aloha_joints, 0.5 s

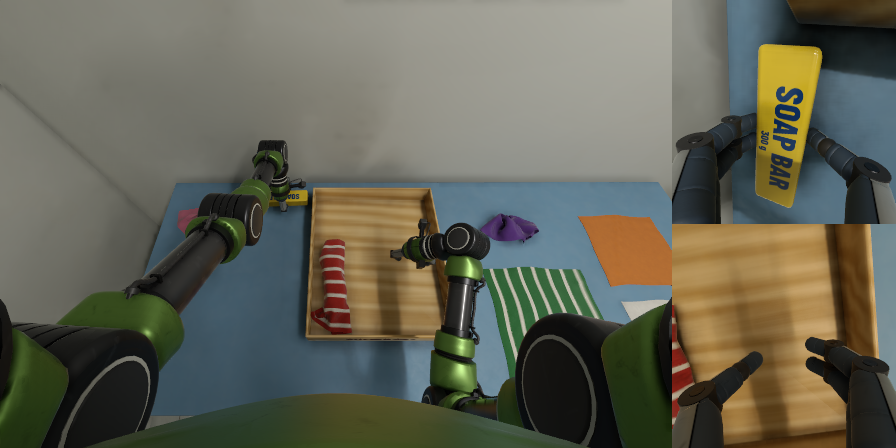R joints 13 -13 121 42 -99 88, 421 -218 110, 21 -1 -98, -8 -100 0, 45, tips 0 -31 145, 12 31 147, -12 31 146. L joints -3 47 25 2 -94 6, 697 185 27, 31 2 -95, -95 -5 -31, 46, tips 0 31 145, 12 -33 146, -12 -33 146. Torso joints 691. Base. Head 0 60. Camera 101 0 880, 49 0 -87, 0 -100 0
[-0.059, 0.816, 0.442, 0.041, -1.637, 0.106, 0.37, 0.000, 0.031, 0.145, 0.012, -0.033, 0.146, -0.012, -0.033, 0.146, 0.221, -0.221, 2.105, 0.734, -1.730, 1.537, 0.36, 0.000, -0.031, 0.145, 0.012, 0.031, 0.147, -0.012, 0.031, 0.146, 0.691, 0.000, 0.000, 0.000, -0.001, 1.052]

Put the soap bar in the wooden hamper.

[-0.062, 0.647, 0.837, 0.042, -1.805, 0.125, 0.25, 0.000, 0.008, 0.138, 0.012, -0.014, 0.143, -0.012, -0.014, 0.143, 0.221, -0.223, 2.106, 0.735, -1.730, 1.536, 0.36, 0.000, -0.032, 0.145, 0.012, 0.031, 0.147, -0.012, 0.030, 0.146, 0.692, 0.000, 0.000, 0.000, -0.002, 1.051]
